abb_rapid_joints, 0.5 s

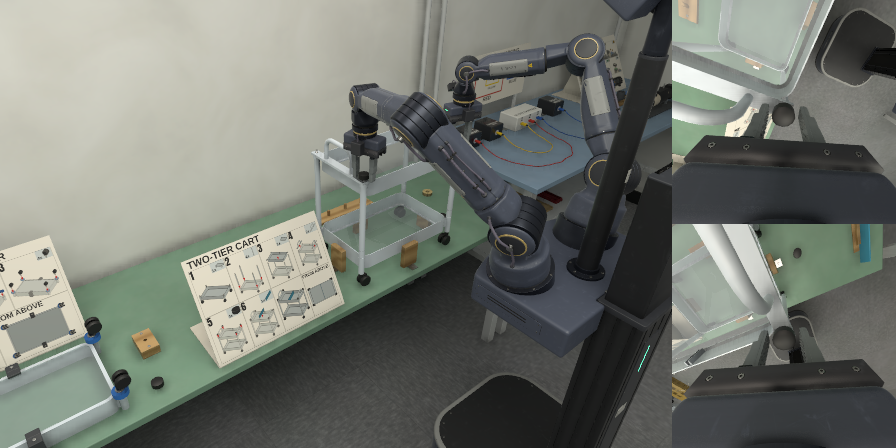R joints 3 38 31 81 142 -79 54, 515 -121 1097, 0 0 -100, -30 -95 0, 43. L joints 25 33 38 80 140 -80 -54, 517 268 1097, -1 0 -100, -96 -28 1, 43. Torso joints 585. Base. Camera -480 1123 1791, 67 -51 -55, -61 -80 -1
T_ROB_R: MoveAbsJ [2.6,37.8,31.3,80.6,142.2,-78.6,54.1], vmax, fine, tool0;
T_ROB_R: g_MoveTo 42.7;
T_ROB_L: MoveAbsJ [24.6,33.0,38.4,80.3,140.0,-80.2,-54.0], vmax, fine, tool0;
T_ROB_L: g_MoveTo 42.6;
Set_torso [585.3];
Set_base [0.0,0.0,0.0];

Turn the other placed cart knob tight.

T_ROB_R: MoveAbsJ [8.9,40.8,42.5,80.6,135.6,-82.0,-1.3], vmax, fine, tool0;
T_ROB_L: MoveAbsJ [18.4,30.5,28.0,80.6,145.5,-77.2,0.8], vmax, fine, tool0;
T_ROB_L: g_MoveTo 43.2;
Set_base [0.1,0.0,0.0];
